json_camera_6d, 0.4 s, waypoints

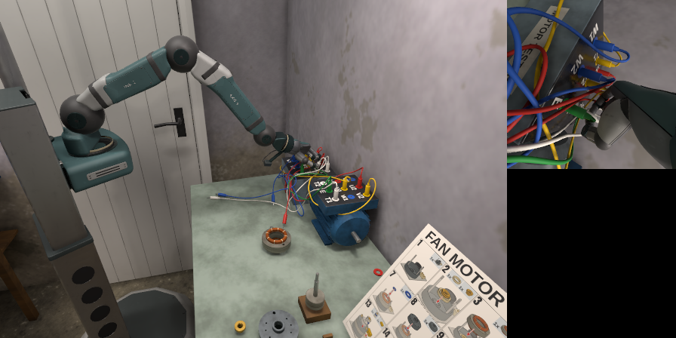R 239 -10 1067, 74 66 -16, 50 -37 78, 0, tips 18 36 106, 18 57 108, 6 46 62. Base. Camera 657, -3 -87 -49
{"arm": {"position": [0.239, -0.010, 1.067], "rotation": [-0.451, 0.657, 0.605, 0.504, -0.372, 0.780], "gripper": 0.000, "thumb": [0.018, 0.036, 0.106], "index": [0.018, 0.057, 0.108], "middle": [0.006, 0.046, 0.062]}, "base": [0.000, 0.000, 0.000]}

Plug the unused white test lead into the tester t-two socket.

{"arm": {"position": [0.238, -0.005, 1.070], "rotation": [-0.448, 0.670, 0.592, 0.498, -0.364, 0.787], "gripper": 0.000, "thumb": [0.020, 0.053, 0.096], "index": [0.022, 0.041, 0.097], "middle": [0.006, 0.046, 0.062]}, "base": [0.000, 0.000, 0.001]}
